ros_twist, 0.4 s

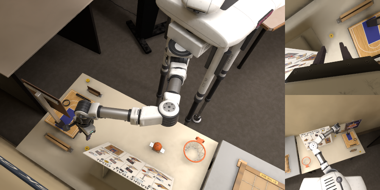R 836 -77 174, 22 -1 -98, 3 -100 2, 45. Base. Camera 904 382 1220, -37 -35 -86, -72 70 2

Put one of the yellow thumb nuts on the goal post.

twist: {linear: {x: 0.013, y: -0.005, z: -0.212}, angular: {x: -0.02, y: 0.26, z: 0.48}}
gripper: {position: 0.045}
cmd_vel: {linear: {x: 0.000, y: 0.000}, angular: {z: 0.000}}
